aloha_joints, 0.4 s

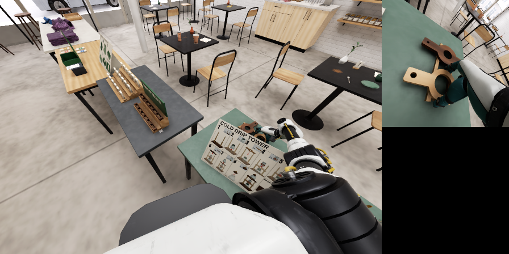R joints 13 51 38 88 -46 -62, 345 -651 27, 0 0 -100, 100 4 0, 90, tips 15 -5 125, 23 102 125, 7 96 125, -10 40 66, -21 39 59. Torso joints 426. Base. Camera 63 -32 781, 57 -21 -79, -34 -94 0
[0.229, 0.883, 0.669, 1.531, -0.803, -1.079, 0.93, 0.015, -0.005, 0.125, 0.023, 0.102, 0.125, 0.007, 0.096, 0.125, -0.010, 0.040, 0.066, -0.021, 0.039, 0.059, 0.426, 0.000, 0.000, 0.000]

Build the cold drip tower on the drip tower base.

[0.111, 0.932, 0.838, 1.537, -0.779, -0.943, 0.71, 0.016, 0.034, 0.125, 0.022, 0.083, 0.129, 0.006, 0.074, 0.123, -0.010, 0.040, 0.060, -0.020, 0.039, 0.056, 0.426, 0.000, 0.000, 0.000]
